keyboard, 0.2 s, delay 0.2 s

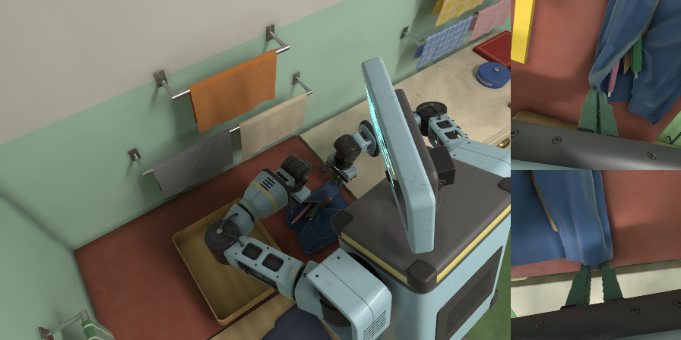R 280 1194 739, 0 100 -1, -60 0 80, 16. L 95 1133 615, 0 100 -1, 66 -1 -75, 2. Base. Camera 1220, -3 83 55, 100 3 0

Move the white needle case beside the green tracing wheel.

R> a3 r7 w4 x7 L> a4 f3 w7
